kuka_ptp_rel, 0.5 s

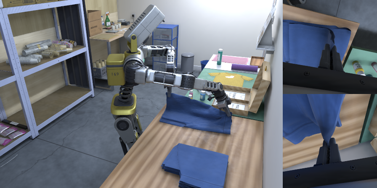R joints 84 14 -113 54 -106 51 -99, 655 -136 88, 46 -7 -89, 42 89 15, 3. L joints 81 33 -100 129 75 -83 72, 290 83 128, 0 0 -100, 43 90 0, 3. Torso joints 465. Base. Camera 115 -1470 893, -2 90 -44, 100 0 -3

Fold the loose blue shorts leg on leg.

R: PTP_REL {A1 5.21, A2 9.06, A3 -0.45, A4 11.78, A5 0.11, A6 3.36, A7 0.29}
R: GRIP(0.0)
L: PTP_REL {A1 5.90, A2 -13.82, A3 6.51, A4 -1.35, A5 10.20, A6 -4.85, A7 11.18}
L: GRIP(0.0)
SET_torso({t1 -1.0})
